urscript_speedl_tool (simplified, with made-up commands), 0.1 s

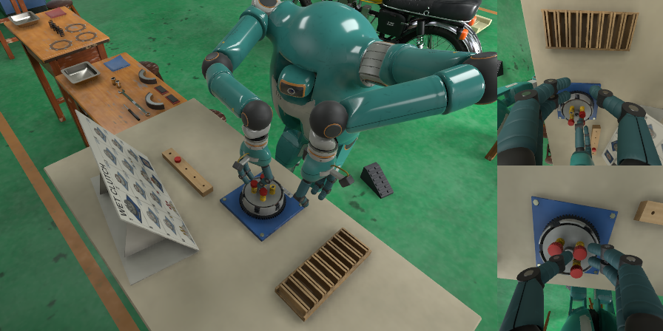R 26 737 644, 0 100 0, -81 0 59, 22, tips 0 -20 146, 12 19 147, -12 20 147. L 159 643 511, 1 100 0, -76 1 -65, 27, tips 0 23 145, 12 -22 146, -12 -22 146. Base. Camera 848, 1 72 69, 100 -1 0

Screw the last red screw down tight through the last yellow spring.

right: speedl(in_tool([0.000, -0.003, -0.026, 0.00, 0.00, 0.00]), a=5)
right: rq_move(204)
right: set_thumb([0.000, 0.000, 0.000])
right: set_index([0.000, 0.000, 0.000])
right: set_middle([0.000, 0.000, 0.000])
left: speedl(in_tool([0.000, 0.000, 0.000, 0.00, 0.00, 0.00]), a=5)
left: rq_move(199)
left: set_thumb([0.000, 0.000, 0.000])
left: set_index([0.000, 0.000, 0.000])
left: set_middle([0.000, 0.000, 0.000])
set_base([0.000, 0.000, 0.00])
